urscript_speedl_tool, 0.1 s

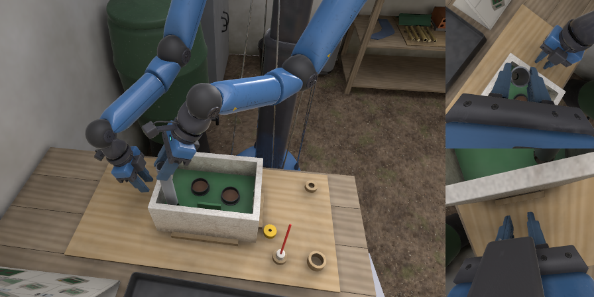R -254 752 510, 31 95 -5, -15 0 -99, 28. L -165 589 441, -52 84 -16, -30 0 95, 31. Base. Camera 850, -2 76 65, 100 2 0

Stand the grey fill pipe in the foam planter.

speedl(in_tool([0.000, 0.000, 0.000, 0.00, 0.00, 0.00]), a=5) # right
rq_move(178) # right
speedl(in_tool([-0.044, -0.019, 0.059, 0.00, 0.00, 0.00]), a=5) # left
rq_move(186) # left
set_base([0.000, 0.000, 0.00])
